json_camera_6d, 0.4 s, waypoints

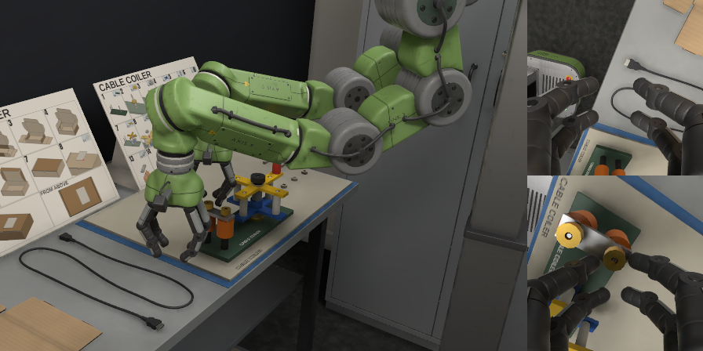R -119 46 1373, -7 91 41, -100 -6 -3, 26, tips 17 -21 147, 18 20 146, -18 13 144, -18 -13 144. L -152 122 1073, -7 91 42, -98 -14 14, 32, tips 19 24 147, 18 -23 146, -18 -24 147, -18 24 146. Base. Camera 737, 7 -91 -41
{"right": {"position": [-0.119, 0.046, 1.373], "rotation": [0.007, 0.408, -0.913, -0.998, -0.059, -0.034], "gripper": 0.026, "thumb": [0.017, -0.021, 0.147], "index": [0.018, 0.020, 0.146], "middle": [-0.018, 0.013, 0.144], "ring": [-0.018, -0.013, 0.144]}, "left": {"position": [-0.152, 0.122, 1.073], "rotation": [-0.186, 0.398, -0.898, -0.980, -0.138, 0.141], "gripper": 0.032, "thumb": [0.019, 0.024, 0.147], "index": [0.018, -0.023, 0.146], "middle": [-0.018, -0.024, 0.147], "ring": [-0.018, 0.024, 0.146]}, "base": [0.000, 0.000, 0.000]}

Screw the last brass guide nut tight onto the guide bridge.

{"right": {"position": [-0.089, 0.002, 1.364], "rotation": [0.010, 0.407, -0.913, -0.998, -0.057, -0.036], "gripper": 0.033, "thumb": [0.018, -0.024, 0.147], "index": [0.018, 0.024, 0.146], "middle": [-0.018, 0.024, 0.146], "ring": [-0.018, -0.023, 0.146]}, "left": {"position": [-0.152, 0.122, 1.073], "rotation": [-0.186, 0.397, -0.899, -0.980, -0.139, 0.141], "gripper": 0.032, "thumb": [0.019, 0.024, 0.147], "index": [0.018, -0.024, 0.146], "middle": [-0.018, -0.025, 0.146], "ring": [-0.018, 0.024, 0.147]}, "base": [0.000, 0.000, 0.000]}
